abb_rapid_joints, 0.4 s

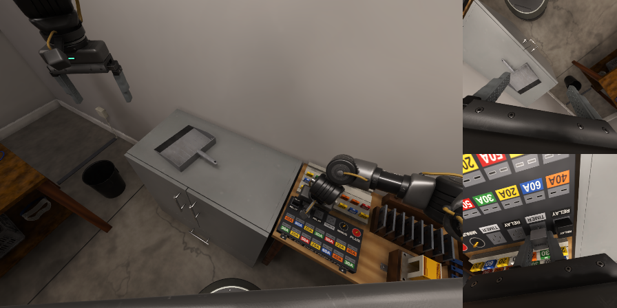R joints 45 44 -77 99 -70 -46 167, 439 -329 61, 18 -12 -98, 55 83 0, 27. L joints 132 28 -129 93 -72 36 148, 552 288 507, 0 0 -100, 0 100 0, 110. Torso joints 918. Base. Camera 126 -4 807, 62 -3 -79, -5 -100 0
T_ROB_R: MoveAbsJ [45.1,44.4,-77.2,99.1,-69.9,-45.8,167.5], vmax, fine, tool0;
T_ROB_R: g_MoveTo 26.6;
T_ROB_L: MoveAbsJ [132.1,27.8,-129.2,92.9,-71.7,35.6,148.0], vmax, fine, tool0;
T_ROB_L: g_MoveTo 110.0;
Set_torso [917.7];
Set_base [0.0,0.0,0.0];

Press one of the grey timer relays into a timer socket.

T_ROB_R: MoveAbsJ [44.4,44.1,-77.4,98.2,-68.4,-46.1,166.1], vmax, fine, tool0;
T_ROB_R: g_MoveTo 0.0;
Set_base [0.1,0.0,0.0];
